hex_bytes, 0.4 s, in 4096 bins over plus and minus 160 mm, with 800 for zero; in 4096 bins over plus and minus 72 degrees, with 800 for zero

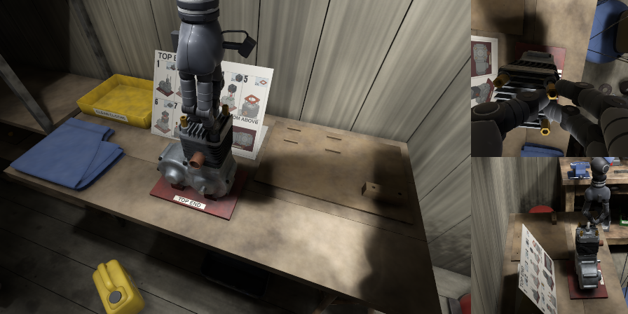R -54 289 383, -1 100 -1, -28 -1 -96, 0, tips 0 -11 176, 15 15 178, -15 3 175. Base. Camera 607, 0 74 68, 100 0 0

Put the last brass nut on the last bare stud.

8057FF833800800800FF2800800800800800800800800800800800800
